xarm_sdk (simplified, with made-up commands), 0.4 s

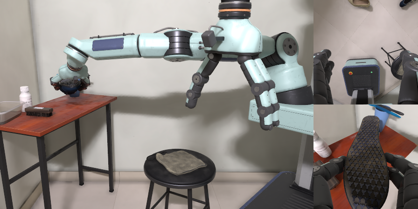R 553 -923 716, -24 -76 -60, -95 30 0, 76, tips 0 -52 177, 15 48 178, -15 43 177. L 638 -89 803, 0 0 -100, 0 -100 0, 152, tips 0 92 177, 15 -91 178, -15 -91 178. Camera 1125 185 956, -69 -68 -26, -70 71 1
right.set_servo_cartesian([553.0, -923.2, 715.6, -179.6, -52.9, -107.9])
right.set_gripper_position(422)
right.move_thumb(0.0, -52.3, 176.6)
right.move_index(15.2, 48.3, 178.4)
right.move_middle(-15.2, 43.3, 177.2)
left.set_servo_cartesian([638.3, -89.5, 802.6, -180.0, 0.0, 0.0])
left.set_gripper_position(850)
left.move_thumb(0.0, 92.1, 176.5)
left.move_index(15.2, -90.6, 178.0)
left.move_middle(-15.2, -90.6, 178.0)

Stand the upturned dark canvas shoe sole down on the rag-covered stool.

right.set_servo_cartesian([553.4, -923.8, 722.8, -179.8, -53.3, -107.9])
right.set_gripper_position(338)
right.move_thumb(0.0, -29.5, 173.4)
right.move_index(15.2, 30.0, 176.0)
right.move_middle(-15.2, 27.5, 174.9)
left.set_servo_cartesian([638.4, -89.8, 802.4, -180.0, 0.0, 0.0])
